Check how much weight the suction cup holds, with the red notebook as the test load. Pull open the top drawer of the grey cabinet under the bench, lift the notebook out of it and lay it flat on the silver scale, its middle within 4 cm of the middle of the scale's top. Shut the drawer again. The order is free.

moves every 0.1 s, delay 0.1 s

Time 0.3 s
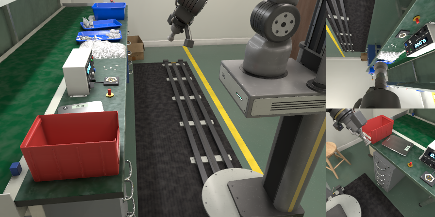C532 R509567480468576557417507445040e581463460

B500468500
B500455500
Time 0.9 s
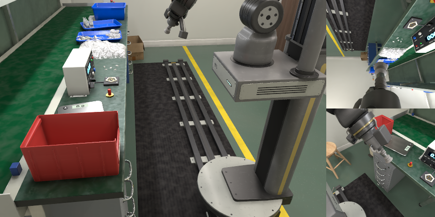C532 R505567508468576557417507445040e578463484

B500471499
B500487500
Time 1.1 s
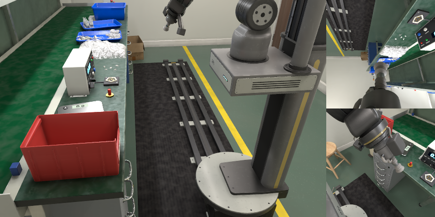C532 R504567517468576557417507445040e577463494

hold
hold
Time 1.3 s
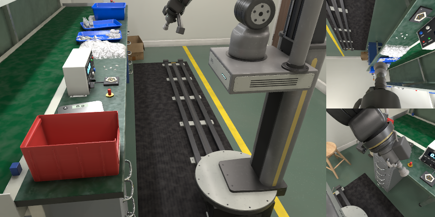C532 R504567519468576557417507445040e577463498

hold
hold
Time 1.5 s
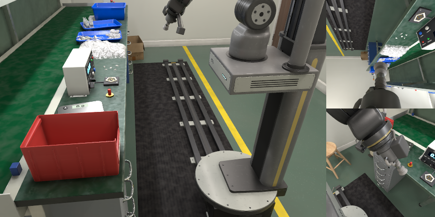C532 R504567518468576557417507445040e577463498

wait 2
R500502500
R500507500e500508500
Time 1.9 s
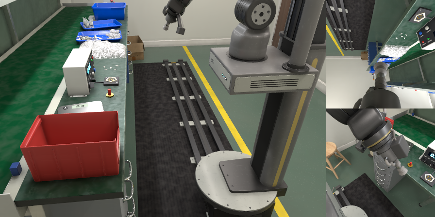C532 R504567518468576557417507445040e577463497

R500514500e501515500
R500519500e500520500
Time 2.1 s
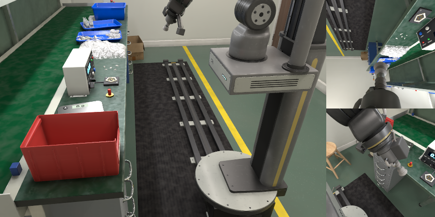C532 R504568518468576557417507445040e576465497

R500523500e497521500
R500525500e496521499
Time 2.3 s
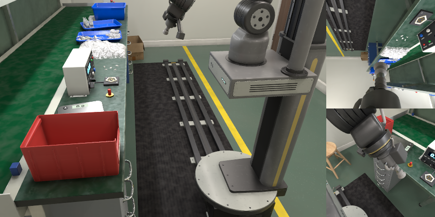C532 R504572518468576557417507445040e576469497

R500524500e496521499
R500522499e499520500
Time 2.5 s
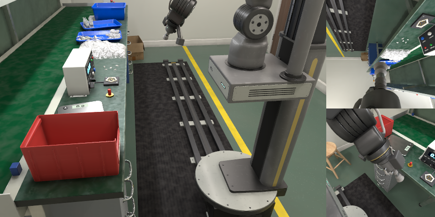C532 R504578518469575558417507445040e575474497

R500520500e500520500
R500518501e502520500
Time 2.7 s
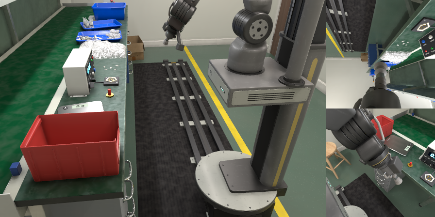C532 R504583518468576557417507445040e575478497

R500519500e502520500
R500520500e501520500
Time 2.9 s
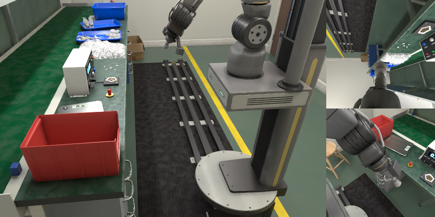C532 R504587518468576557417507445040e575483497

R500520500e500520500
R500521500e499520500
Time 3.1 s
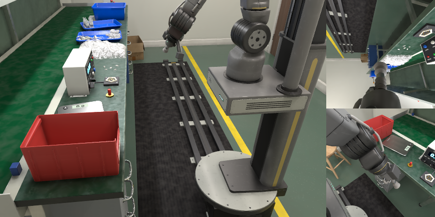C532 R504592518468576557417507445040e575487497

R500520500e500520501
R500520500e500520501
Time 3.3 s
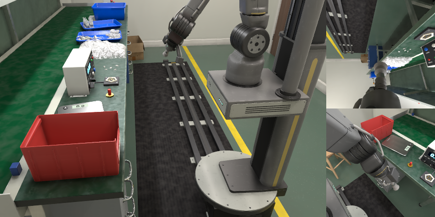C532 R504596518468575557417507445040e575491497

R500519500e501520500
R500519499e501520500
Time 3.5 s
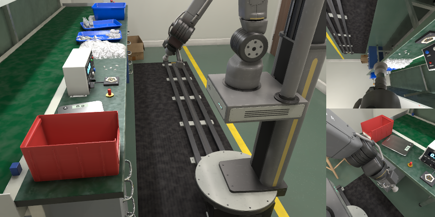C532 R504601518468575557417507445040e575496497

R500516500e504520500
R500511501e507517501
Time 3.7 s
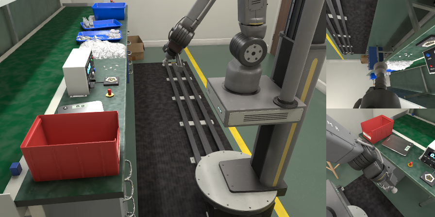C532 R504605518468576557417507445040e575500497

R500505500
R500501500
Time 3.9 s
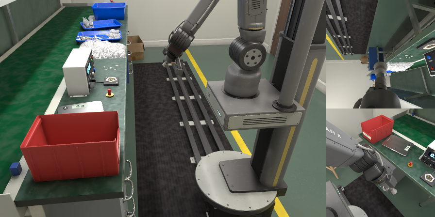C532 R504608518468576557417507445040e577504498

hold
hold
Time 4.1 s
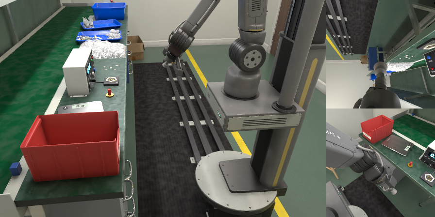C532 R504608518468576557417507445040e577505498

hold
R499501492497501500500
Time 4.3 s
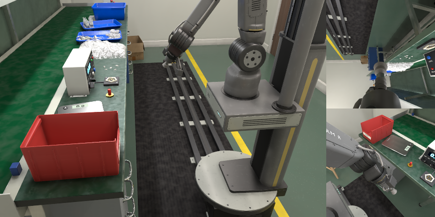C532 R504608518468576557417507445040e577505498

R498502483494502500500
R496503474491502500500
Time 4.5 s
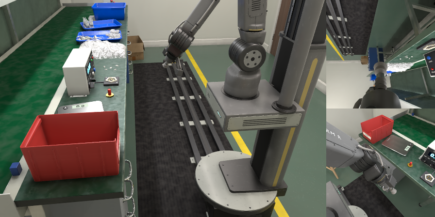C532 R504608517469577556416506446040e577505497

R496504468488503501500
R495505461485505501500
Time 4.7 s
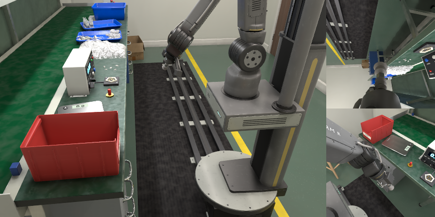C532 R503609511470580552415502447040e576505497

R494506456483505501500
R493506455482505501500
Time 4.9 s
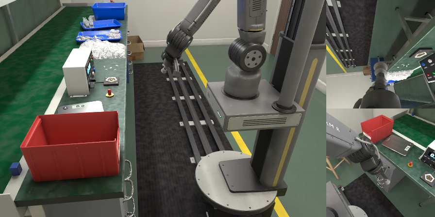C532 R502610503471585544413496450040e576505496

R494505455482505500500
R494505455482505501500
